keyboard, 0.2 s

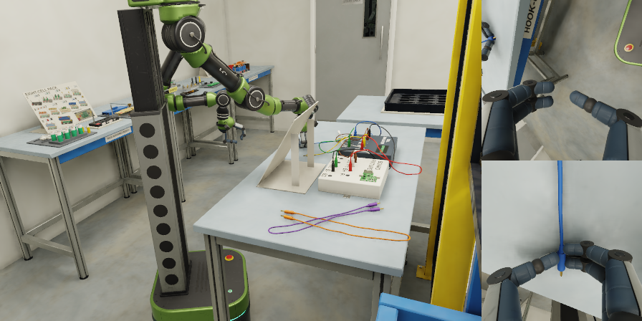R 255 647 1793, -4 100 -4, 29 -3 -96, 5, tips 0 -12 126, 12 10 129, -12 10 130. L -48 609 1842, 55 84 2, -83 55 -3, 21, tips 0 20 130, 12 -18 131, -12 -18 131. Base. Camera 1505, -3 36 93, 100 7 0

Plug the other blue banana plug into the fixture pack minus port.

R> r16 s1 x5 index 0 -1 -1 L> x1
